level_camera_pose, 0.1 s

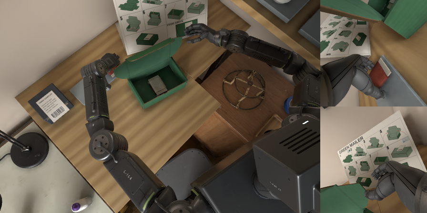R 165 789 563, -91 35 -19, -16 12 98, 40, tips 12 13 105, 17 66 105, 3 66 105, -11 66 102, -23 68 92. L -173 920 476, -27 93 25, -68 0 -73, 68, tips 13 1 104, 17 -79 105, 3 -80 105, -10 -80 102, -23 -81 89. Base. Camera 943, 6 95 30, 100 -6 0
R541697391409535481484512598040t500500500i500500500m500500500r500500500l500500500 L457730369473593525432500427068t500500500i500500500m500500500r500500500l500500500 B500500500

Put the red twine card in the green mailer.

Rt500499500 L457730369473593525432500427062t500495500i501505500m500505500r500506500l500504502
